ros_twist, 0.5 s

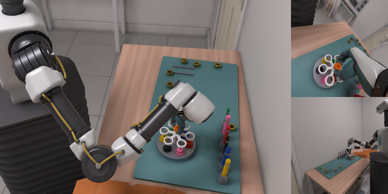R 425 -334 113, 0 0 -100, 17 99 0, 21, tips 16 27 124, 24 62 125, 7 62 125, -10 42 56, -22 42 51. Base. Camera 29 -974 970, 28 66 -69, 92 -39 0

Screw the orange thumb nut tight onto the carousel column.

twist: {linear: {x: 0.000, y: -0.001, z: -0.013}, angular: {x: 0.00, y: 0.00, z: 0.00}}
gripper: {position: 0.006}
thumb: {thumb_x: 0.000, thumb_y: 0.000, thumb_z: 0.000}
index: {index_x: 0.000, index_y: 0.000, index_z: 0.000}
middle: {middle_x: 0.000, middle_y: 0.000, middle_z: 0.000}
ring: {ring_x: 0.000, ring_y: 0.000, ring_z: 0.000}
little: {little_x: 0.000, little_y: 0.000, little_z: 0.000}
cmd_vel: {linear: {x: 0.000, y: 0.000}, angular: {z: 0.000}}
